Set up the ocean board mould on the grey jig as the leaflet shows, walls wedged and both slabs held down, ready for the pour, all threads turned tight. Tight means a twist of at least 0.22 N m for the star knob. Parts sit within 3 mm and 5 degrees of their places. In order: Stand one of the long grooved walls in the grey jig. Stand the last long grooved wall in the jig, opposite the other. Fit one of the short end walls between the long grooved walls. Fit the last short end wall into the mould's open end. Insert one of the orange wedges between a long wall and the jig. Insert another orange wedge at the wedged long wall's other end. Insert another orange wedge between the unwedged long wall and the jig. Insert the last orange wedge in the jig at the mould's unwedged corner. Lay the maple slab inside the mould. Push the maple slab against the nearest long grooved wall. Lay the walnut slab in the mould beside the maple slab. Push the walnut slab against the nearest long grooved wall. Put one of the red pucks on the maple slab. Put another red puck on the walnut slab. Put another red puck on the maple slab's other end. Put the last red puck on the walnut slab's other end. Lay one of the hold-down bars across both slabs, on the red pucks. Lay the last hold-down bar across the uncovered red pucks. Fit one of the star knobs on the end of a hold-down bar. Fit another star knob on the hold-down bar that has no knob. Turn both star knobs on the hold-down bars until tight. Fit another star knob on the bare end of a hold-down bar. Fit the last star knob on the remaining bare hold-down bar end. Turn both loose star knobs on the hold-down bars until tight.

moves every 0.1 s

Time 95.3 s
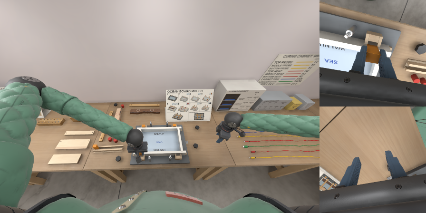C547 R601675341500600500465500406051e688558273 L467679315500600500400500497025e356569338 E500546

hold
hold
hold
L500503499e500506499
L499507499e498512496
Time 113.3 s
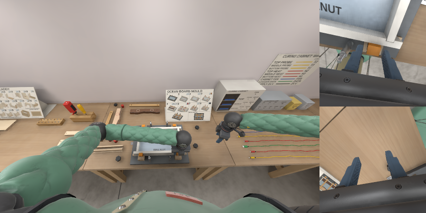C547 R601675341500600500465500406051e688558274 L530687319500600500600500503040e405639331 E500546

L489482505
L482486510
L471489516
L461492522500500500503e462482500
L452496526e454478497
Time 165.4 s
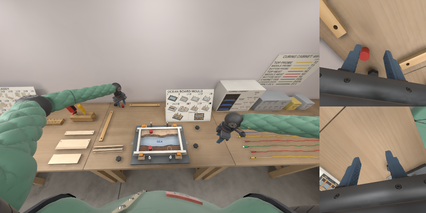C547 R602675341500600500465500406051e689558273 L403693438500600500432500427047e354588331 E500546

L490516524
L490520520
L493521511
L496520502
L499513498
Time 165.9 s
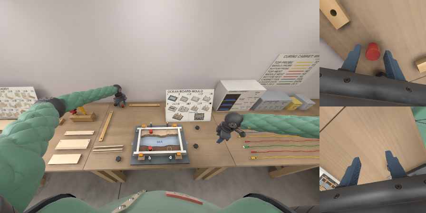C547 R602675340500600500465500406051e689558272 L399703446500600500432500427047e364595335 E500546

hold
hold
L499499499500500500460
L499500499500500500460
L499499499500500500460
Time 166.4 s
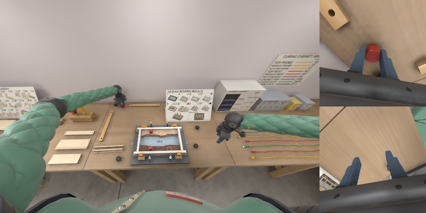C547 R602675340500600500465500406051e689558272 L399705446500600500432500427027e365596335 E500546

L499499499500500500472
hold
hold
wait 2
L503488496e505497505
L508479492500501500500e498489502
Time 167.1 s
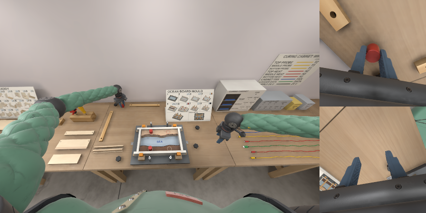C547 R602675340500600500465500406051e689558272 L400702445500600500432500427026e364595335 E500546

L521476483501504500500
L536480473500507500500
L547482467500509500500
L551483465500509500500e501497502
L552486464499510500500e505496505
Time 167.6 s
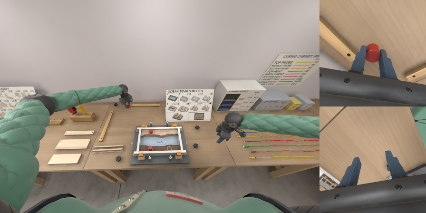C547 R602675340500600500465500406051e690558272 L422692431499600501422500437026e357589333 E500546

L553486464499510499500e508496508
L553486465499510499500
L553485465500510500500
L554485464500511500500
L554486464499511499500
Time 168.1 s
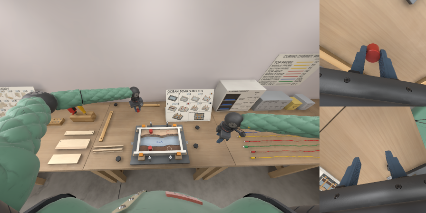C547 R602675340500600500465500406051e689558272 L450685413499600501412500453026e359586335 E500546

L554486465499511499500e521501515
L553486465500511500500e524499517
L553487464500511500500e526501517
L553489462499510500500e529504517
L551491462499510500500e529506516
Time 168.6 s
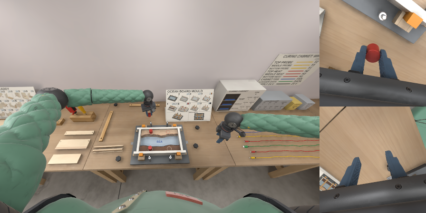C547 R601675341500600500465500406051e689558273 L479680395500600500404500471026e368586342 E500546

L551492460500510500500e532507516
L548496460500510500500e532508515
L547499459500510499500e535509515
L545503459499510499500
L541505462500509500500
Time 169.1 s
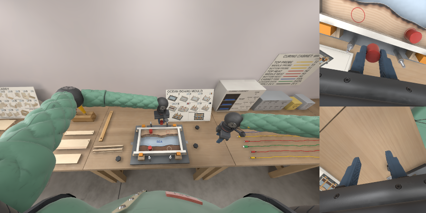C547 R601675341500600500465500406051e688558273 L504680375500600500401500489026e383589349 E500546

L534510467500507500500
L528514471500506500500
L516516482500504499500
L508517490
L501519496
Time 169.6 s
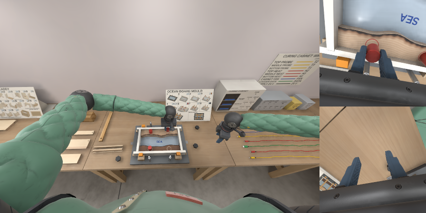C547 R601675341500600500465500406051e688558273 L514688365500600500400500496026e393597351 E500546

L499519499500500500500
L499512499
hold
hold
L499500499500500500515
L499500499
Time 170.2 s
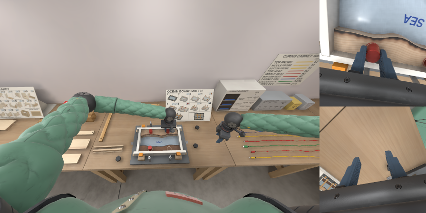C547 R601675341500600500465500406051e688558273 L515692365500600500400500496026e395600351 E500546

hold
hold
hold
hold
hold
R504491515498499502500 L499487499
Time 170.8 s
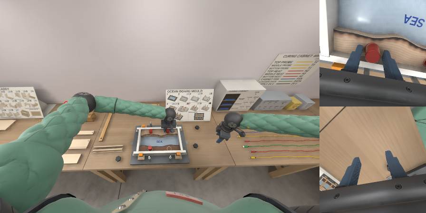C547 R601675341499600500465500406051e688558273 L515692365500600500400500496041e395600351 E500546

R510482533496498504500 L498475500
R514475547495497506500 L493471503500498500500
R515473553494497506497e491491527 L484474508500494500500
R515472556494497507500e488491533 L470478515500489500500
R515472556494497507497e486491535 L458480522500485500500e468485492
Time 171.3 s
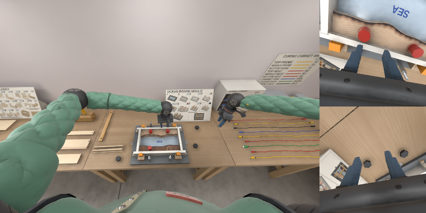C547 R609663367488599489471486405045e685554281 L506680369500600500401500485041e387593350 E500546

R515473554494497507500e485494537 L449485527500482500500e464487488
R515474554494497507496 L446487529500481500500e462490484
R515476554494497508500 L444492529500480500500e465493483
R516475556494497508497 L441493532500479500503e466493482
R516477555494497508500 L442495532500479500500e470494482
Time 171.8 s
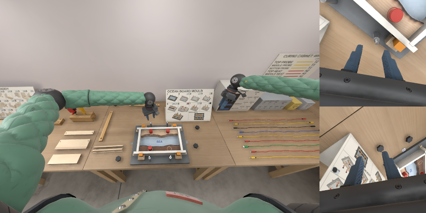C547 R618650397475594476479471407038e678551298 L477675385500600500413500451043e366586340 E500546

R516478556494496508500 L440496533500479500500e473496482
R515481557494496508500 L440497533500479500500e476497483
R512483556493496509500 L440498532500478500500e480498485
R507488554493496510500 L441498531501479500500e483497487
R502495549494496510497 L445499529501481500500e488499490
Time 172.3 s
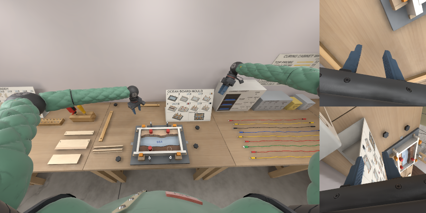C547 R624642426462584463493457410038e660554322 L447674402500600500437500422044e351583328 E500546

R494500539495496511500 L444499530500480501503e490499491
R485505525495496511500 L441499532500479501500e492498493
R485507511497498507500 L439498533501478500500
R492503501499499502500 L441498532501479500500
L440498531501479500500
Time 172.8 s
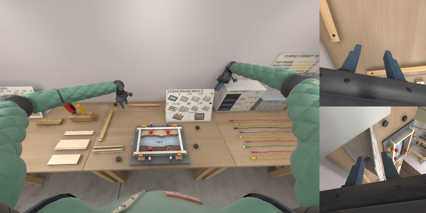C547 R620644436453576456503451413035e644563336 L417674419500600500471500404047e344581321 E500546

L441499531500478500500e505503504
L444500530500480500500e508502507
L455500526501484500500
L470501517501489501500
R500499499 L487500507
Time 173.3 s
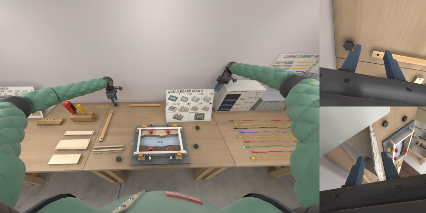C547 R620645436453577456503451413035e644564337 L393675432500600500500500400047e343581320 E500546

L499498500
L501497498500500500500
hold
hold
R497504496
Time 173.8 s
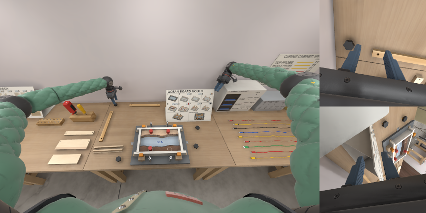C547 R620645436453577456502451413035e644564337 L393675432500600500501500400047e342581320 E500546

R492511492
R489516488
R488516487
R488516487
R489514489
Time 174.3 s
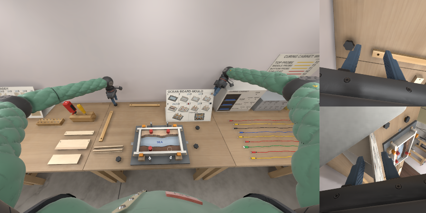C547 R615653432453577456503451413035e647566334 L393675432500600500500500400047e343581320 E500546

R492510491
hold
hold
R500498499500500500465
hold
hold
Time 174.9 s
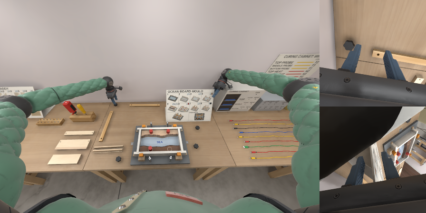C547 R613656430453577456502451413034e648568334 L393675432500600500500500400047e343581320 E500546

hold
hold
hold
hold
hold
hold
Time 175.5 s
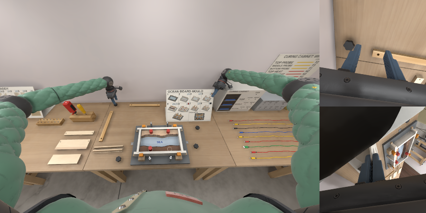C547 R614656430453576455503450413003e647568334 L393675432500600500500500400047e343581320 E500546

hold
R499498498
hold
R499498498
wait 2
R493499497
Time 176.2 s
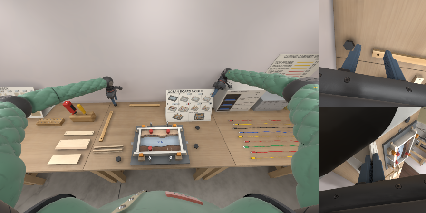C547 R613656430453576455503451413003e647567334 L393675432500600500500500400047e343581320 E500546

R486499496
R483498495
R484498496
R484498496
R485499496
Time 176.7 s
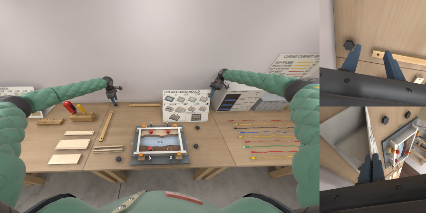C547 R605656428453576455503451413003e648567333 L393675432500600500500500400047e343581320 E500546

R491499497
hold
R499498498
hold
R500498498501500500533
